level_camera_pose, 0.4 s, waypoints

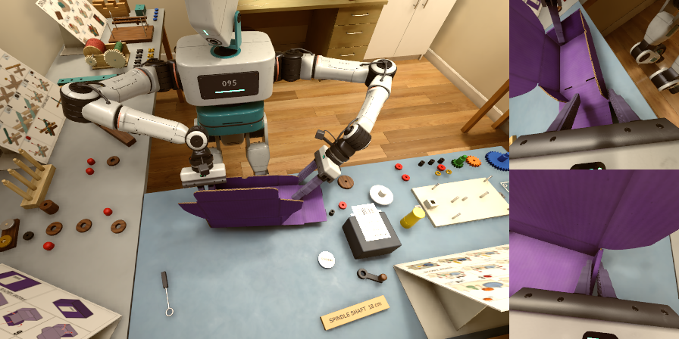R -135 733 354, 8 86 -50, -99 1 -15, 13. L 147 723 445, -60 77 -21, 9 33 94, 69. Base. Camera 771, 1 81 59, 100 -1 0
R466683338508586450401501485013 L537681361440577479509533594069 B500500500

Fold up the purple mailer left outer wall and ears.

R466684339509587451402500482000 L561682356442580488561553558026
